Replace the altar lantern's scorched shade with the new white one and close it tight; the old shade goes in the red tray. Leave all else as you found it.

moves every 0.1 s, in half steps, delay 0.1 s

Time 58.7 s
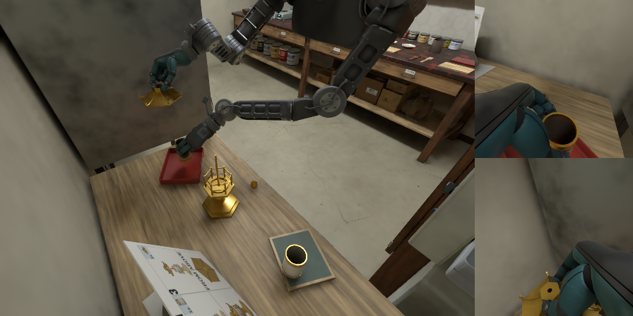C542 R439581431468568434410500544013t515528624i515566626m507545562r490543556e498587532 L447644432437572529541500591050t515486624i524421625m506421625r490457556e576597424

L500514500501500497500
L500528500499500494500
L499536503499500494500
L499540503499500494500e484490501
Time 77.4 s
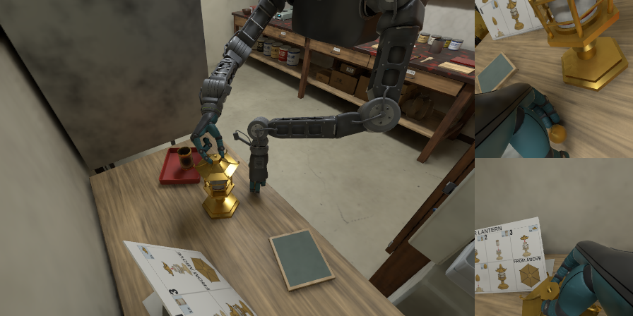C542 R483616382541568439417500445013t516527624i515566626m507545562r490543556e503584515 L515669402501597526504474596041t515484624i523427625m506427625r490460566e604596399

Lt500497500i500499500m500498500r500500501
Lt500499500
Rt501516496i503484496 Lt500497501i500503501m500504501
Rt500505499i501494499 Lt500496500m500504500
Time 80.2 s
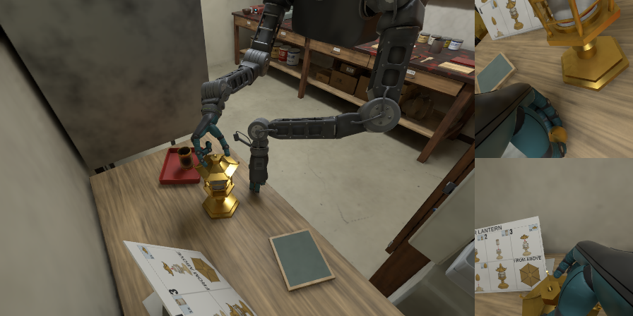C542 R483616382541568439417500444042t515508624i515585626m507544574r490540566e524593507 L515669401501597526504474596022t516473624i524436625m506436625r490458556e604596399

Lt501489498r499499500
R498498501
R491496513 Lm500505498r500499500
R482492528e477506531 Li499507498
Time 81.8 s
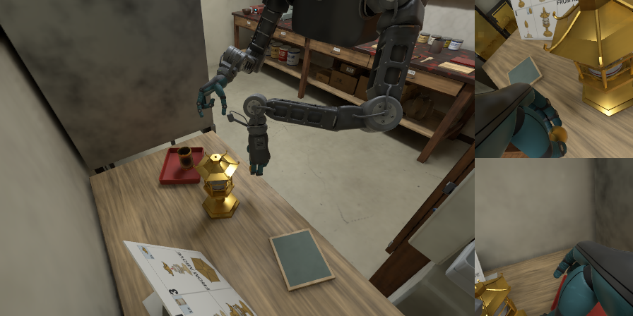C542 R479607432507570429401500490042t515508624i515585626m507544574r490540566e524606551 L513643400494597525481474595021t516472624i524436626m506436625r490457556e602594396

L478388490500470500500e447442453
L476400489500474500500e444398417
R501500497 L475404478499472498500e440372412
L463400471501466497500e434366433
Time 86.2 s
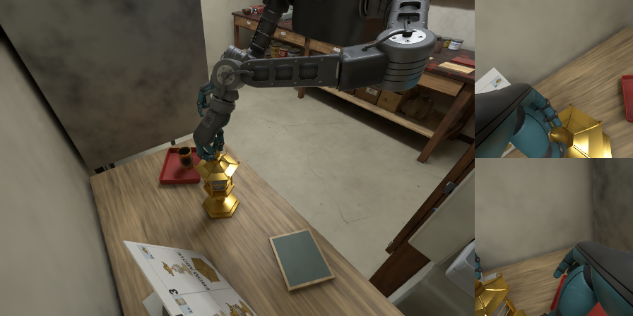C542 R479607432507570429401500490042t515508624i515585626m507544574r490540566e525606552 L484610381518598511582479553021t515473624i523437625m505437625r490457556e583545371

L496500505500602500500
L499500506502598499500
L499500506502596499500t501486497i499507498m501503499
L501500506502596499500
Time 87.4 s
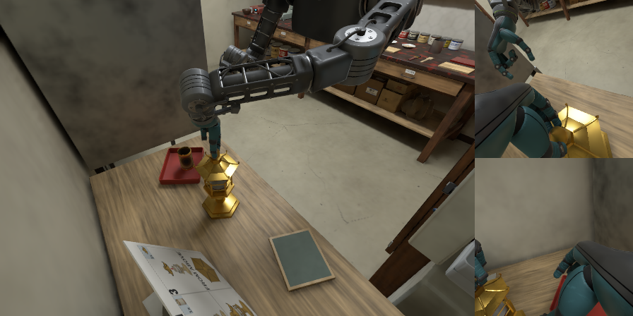C542 R479607432507571429400500490042t515508624i515585626m507544574r490540566e525606552 L483610382497598480490480403021t516473625i523437625m506437625r490457556e566547383

L507502500499616498500
L506500499499616498500
L505500497498614497500
L503500498496606498500
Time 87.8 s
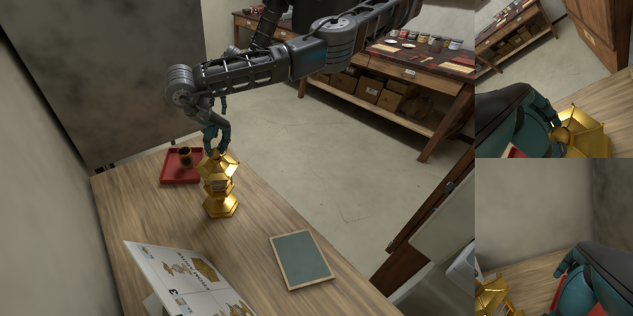C542 R479607432507571430400500490042t515508624i515585626m507544574r490540566e525606552 L484610382482598489422479441021t516473624i523437625m506437625r490457556e555544393

L503500498499568498500t498486496e497488499
L502500499499528498500
hold
hold
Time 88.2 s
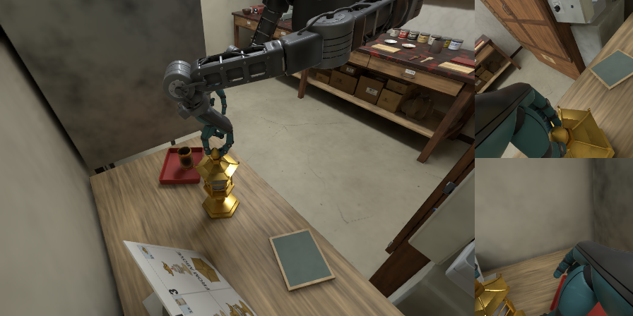C542 R479607432507571429400500490042t515508624i515585626m507544574r490540566e525606552 L484610381480598496405479477021t516473624i523436625m506437625r490457556e554542394

L500500500497498507500t499490498i500506499m500503499
L497500499495494510500t500497499i500502499m500501499
L497500499495478508500t500501500i500499500m500499500
L498500501498454504500t500503500i499497500m500497500
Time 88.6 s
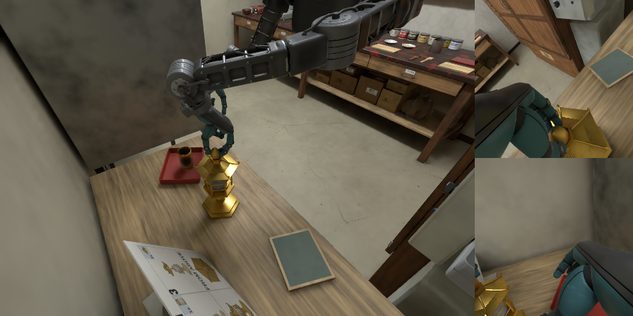C542 R479607432507571429401500490042t515508624i515585626m507544574r490540566e525606552 L484610381476597493407475474022t516473624i524435626m506436625r490457556e556542392

L498500501499420503500t500505500i499496500m500496500
L498500501498394501500t500505500i499495499m500494500r500502504
L497502502498382501500t500502500r500501505e525508475
L497502499500380500500i501498500m500498500r500501505
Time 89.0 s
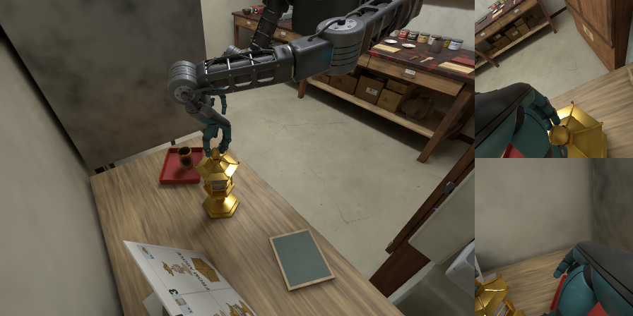C542 R479607432507571430400500490042t515508624i515585626m507544574r490540566e525606552 L483610382483596480438474426033t516478624i523430625m506430625r490458558e558544390

L496500498500378500500r500501505
L496500498500378500500t499500500r500501505e553502453
L497500499498378501500r500501504
L496498498499380503500
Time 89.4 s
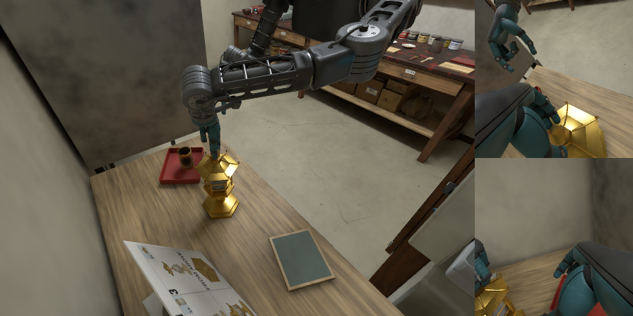C542 R479607432507571430400500490042t515508624i515585626m507544574r490540566e525606552 L484610381505596474517474405034t515478624i524429625m506429625r490459565e566545382

L496500498499384503500
L498500497499390503500e550488467
L498500497499396503500
L498500497499398503500
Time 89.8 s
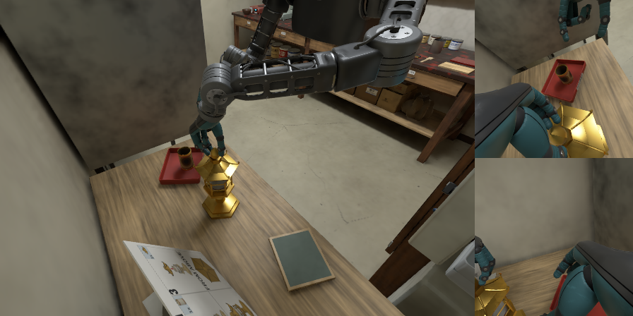C542 R479607432507571429401500490042t515508624i515585626m507544574r490540566e525606552 L484610381522596486581474448034t515478624i524429625m506429625r490460566e578544374

L498500497501398502500
L498498497501398502500e515502493
L500500496501398502500
L502500496500394500500
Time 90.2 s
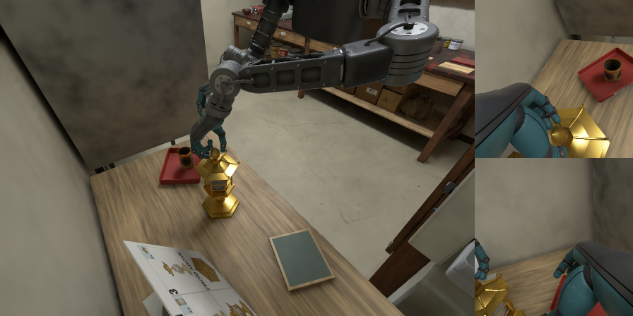C542 R479607432507571429400500490042t515508624i515585626m507544574r490540566e525606552 L484610381526597504595474515034t515478624i524429625m506429625r490460566e582542371

L502500496498390501500
L501498497498386501500
L502500499500382500500
L503500501500380500500
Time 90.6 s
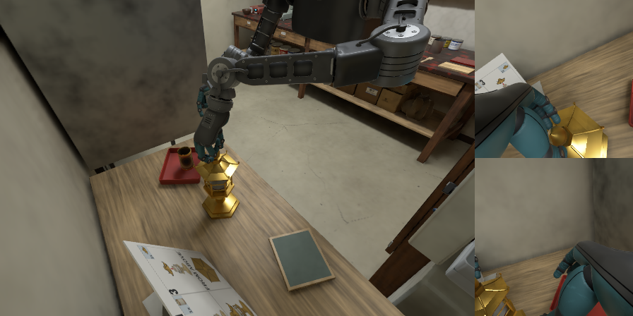C542 R479607432507571430400500490042t515508624i515585626m507544574r490540566e525606552 L484610381515597521556474578034t515478624i524429625m506429625r490460566e580543372

L504500502500378500500e452512532
L506502501500378500500
L506500501500378500500
L505502504499378498500e454514543
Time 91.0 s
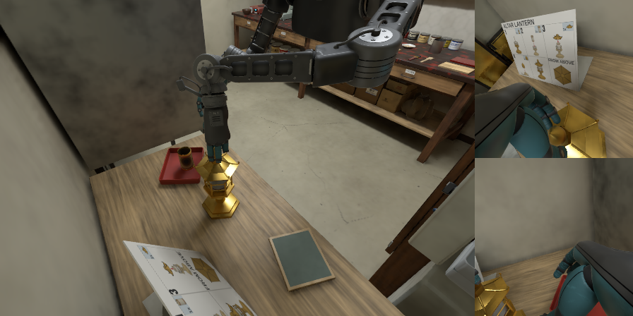C542 R479607432507571430400500490042t515508624i515585626m507544574r490540566e525606552 L484610381493596526476473593034t515478624i524429625m506429625r490460566e571546378

L504502507499378498500
L503500505499390498500
L505502504500406500500
L504502502500418500500
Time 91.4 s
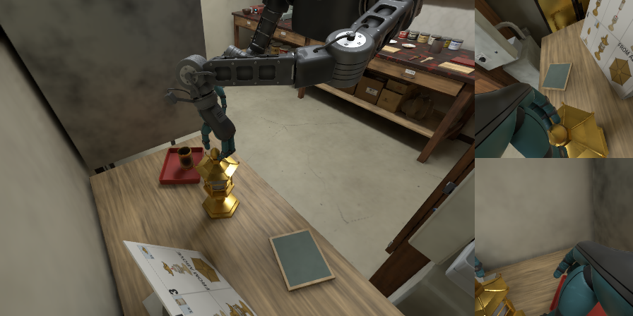C542 R479607432507571430400500490042t515508624i515585626m507544574r490540566e525606552 L484610381477597512415474546034t515478624i524429625m506429625r490460566e563550387

L501502502500442500500e484520524
hold
L501502502500494500500
hold
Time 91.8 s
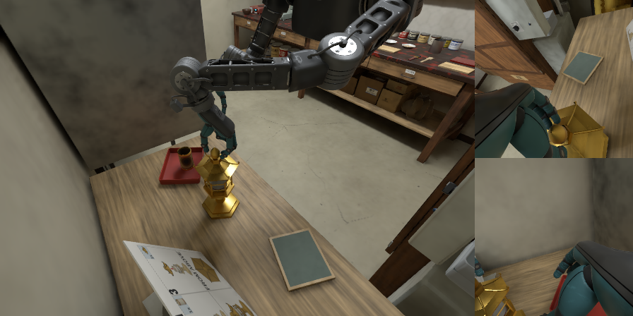C542 R479607433507571430400500490042t515508624i515585626m507544574r490540566e525606552 L484610381474597504405474516034t515478624i524429625m506429625r490460566e560553391

hold
L500500500500502500500t500498500i500503500m500502500
Lt500495500i500505500m500505500
L500500500500502500500i500505500
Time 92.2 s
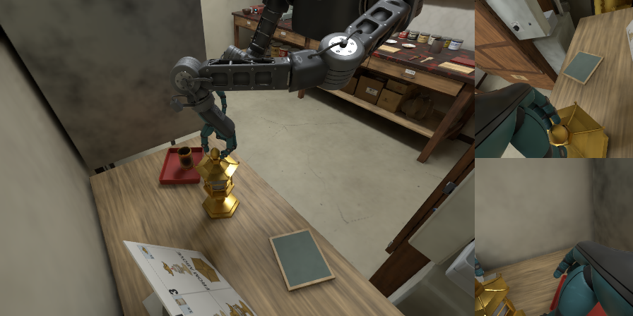C542 R479607432507571430400500490042t515508624i515585626m507544574r490540566e525606552 L484610381474596504405474516031t515477624i524430625m506430625r490460566e560553391

L500500500500502500500t500496500i500505500m500505500
L500500500500504500500t500496500i500501500m500505500
L500500500500506500500t500496500m500501500
L499500498500516500500t500497499i499504499m500501499
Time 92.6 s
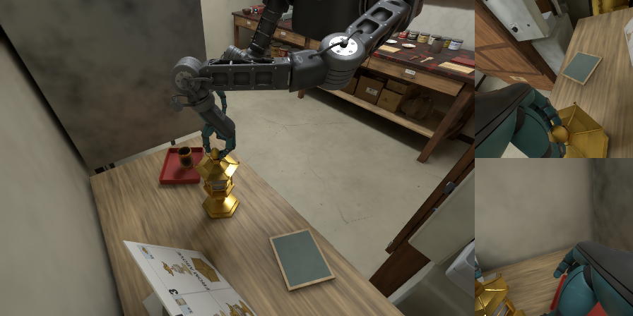C542 R479607432507571430400500490042t515508624i515585626m507544574r490540566e525606552 L484610381474597505405474518023t515472625i524433626m506435626r490460566e560553391

L501500497500532500500t501493498i499506498m500503498r500500497
L500500496500564500500t501493498i499507498m500505498
L497498495500594500500t500492498i499506499r500500497
L494498494500610500500r500500497e535484462
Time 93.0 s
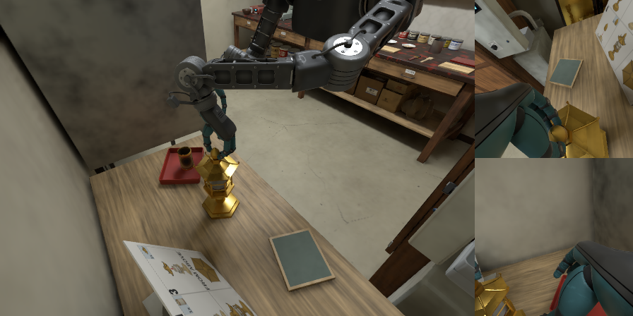C542 R479607432507571430400500490042t515508624i515585626m507544574r490540566e525606552 L484610381478597513416474548022t515472624i524434625m506435625r490460563e562553389

L492498495500614500500t501491498i499506499e538482460
L492498495500614500500t501490497i499507498m500506498r500500497e541482460
L492498498500614500500t502488497i499507498r500499497e541486463
L490498499502614499500
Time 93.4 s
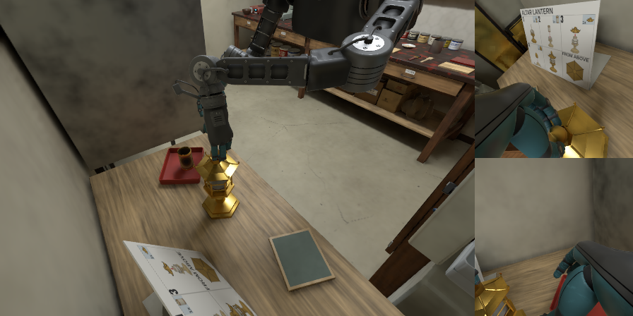C542 R479607432507571429401500490042t515508624i515585626m507544574r490540566e525606552 L484610381494597525478475594021t514472624i524435625m506435625r490460560e570550381

L491496501503614501500r500499497
L491498501503614501500t503488497e541490472
L492498503501614502500e535488476
L492498505500614500500t503489497i499506499r500499499e529490482
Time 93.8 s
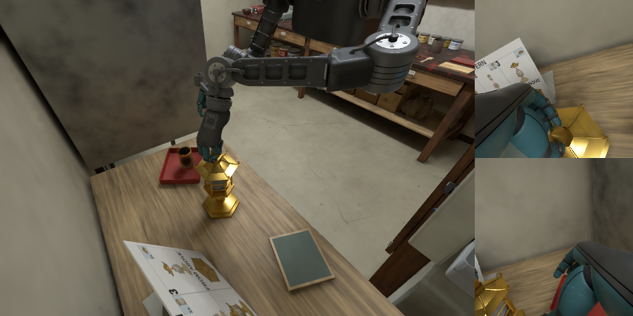C542 R479607432507571429401500490042t515508624i515585626m507544574r490540566e525606552 L484610381515596522553474580021t514472624i524435625m506435625r490458556e578548374

L494498506500612500500t503487497e520494487
L494498506502610499500
L497498507502606499500r500499500
L498500508502604499500
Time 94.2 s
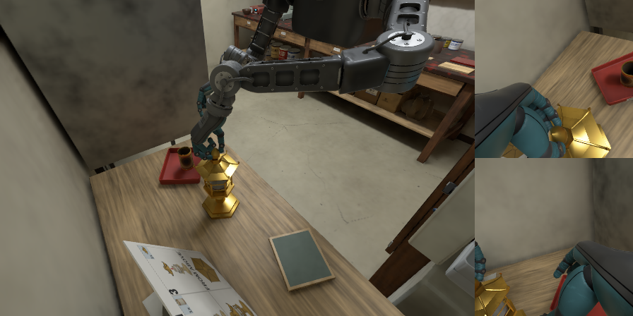C542 R479607432507571429400500490042t515508624i515585626m507544574r490540566e525606552 L484610381526596504595474518021t515472624i523435626m506436625r490457556e583546372

L500500507502604499500
L501500509502606499500
L503500508502608499500
L504500507502610499500
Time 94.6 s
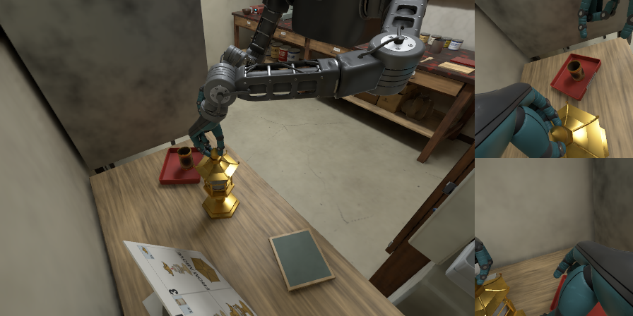C542 R479607432507571429400500490042t515508624i515585626m507544574r490540566e525606552 L483610381522597486582474449021t515472624i523435626m506436625r490457556e580548373

L506500506501612497500e449496532
L508500505501614497500e442490536
L508500505501614497500e443488540
L509500504501614497500e444488542
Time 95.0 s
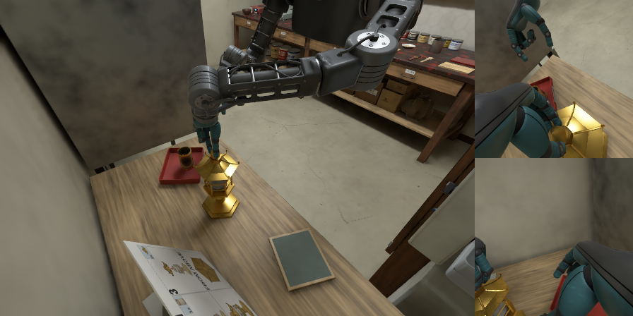C542 R479607432507571429400500490042t515508624i515585626m507544574r490540566e525606552 L483610381504597475520475405021t515472624i523435626m506436625r490457556e571548380

L508500502499616498500e450486541
L509500499499616498500
L508500497498614497500t500487496
L507500496498614497500
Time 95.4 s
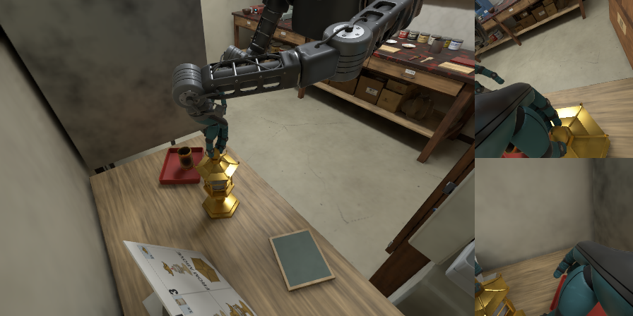C542 R479607432507571430400500490042t515508624i515585626m507544574r490540566e525606552 L484610382484597480445474421021t516472624i523435626m506436625r490457556e561546387

L506500494498614497500
L504498495499590498500
L501498497497548499500e496488498
L502498499497514499500
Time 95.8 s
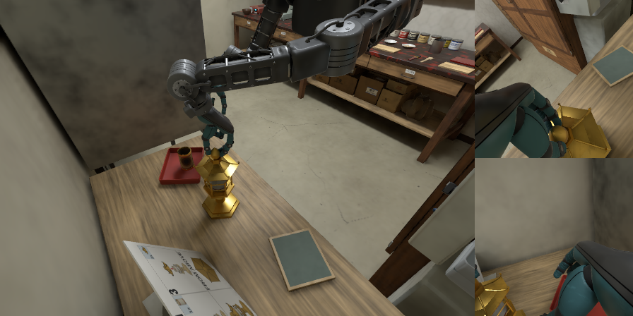C542 R479607432507571430400500490042t515508624i515585626m507544574r490540566e525606552 L484610382474597494407474475021t516472624i524435626m507436625r490457556e557545390

hold
hold
L499500498t499494499i500503499m500503499
L499500498500494500500t501500500i500500501m500499500
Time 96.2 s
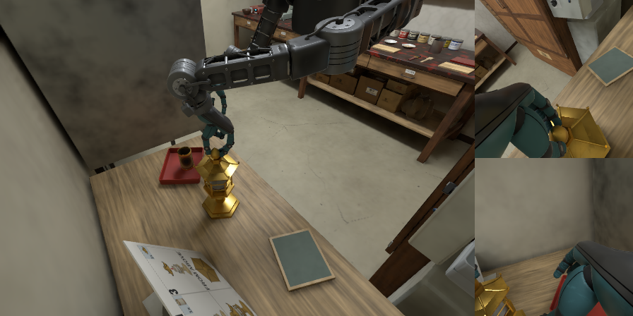C542 R479607432507571430400500490042t515508624i515585626m507544574r490540566e525606552 L484610382475597494406474477021t516472624i524435626m507436625r490457556e557543390

L497500499500476500500t500502500i500498500m500498500
L498500501500454500500t500504500i499496500m500496500
L499500503498422501500t500506500i499494499m500494500r500501502
L499500503498396501500t500503500i500495499r500501505
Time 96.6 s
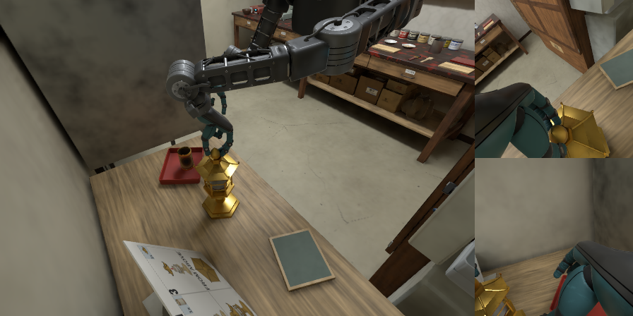C542 R479607432507571430400500490042t515508624i515585626m507544574r490540566e525606552 L484610382477597488414474456028t516475624i523431626m507432625r490457556e557544391

L498502501500382500500i500498499m500498500r500501505e523508476
L496502500500378500500i500501500r500501505
L494500499498378501500i500501500r500501505
L496500500499378503500r500502504
